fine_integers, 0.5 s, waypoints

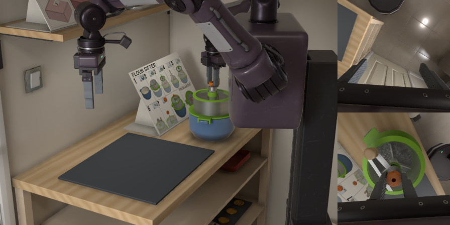R 181 -732 238, 0 0 -100, -61 79 0, 30. L 492 144 465, 0 0 -100, 0 100 0, 110. Base. Camera 198 1490 927, 7 -93 -35, -100 -7 0
18060,-73230,23836,-10167,29716,0,3009,49178,14389,46524,4,-31392,-31,11000,0,0,0

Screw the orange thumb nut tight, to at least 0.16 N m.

17940,-73172,23839,-19711,24449,43,4507,49157,14439,46525,5,-31391,-41,11000,-9,5,-6
